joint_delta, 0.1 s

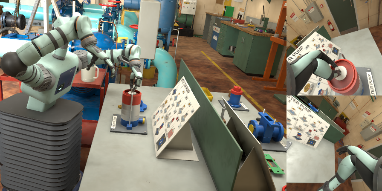R joints 154 98 -92 109 138 -120 95, 469 -332 356, -1 0 -100, 97 -26 -1, 81, tips 13 -23 96, 18 100 97, 3 101 98. L joints 109 46 -59 97 110 -81 70, 543 -44 208, -16 -21 -96, -81 59 0, 1, tips 13 -29 104, 13 -48 105, 6 -38 53. Torso joints 126. Base. Camera 850 -1354 690, -17 92 -36, 97 22 10

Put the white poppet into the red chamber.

Rt500500500i500500500m500500500 L494498498503492505501499t502487496i502513495m500500500 B500500500
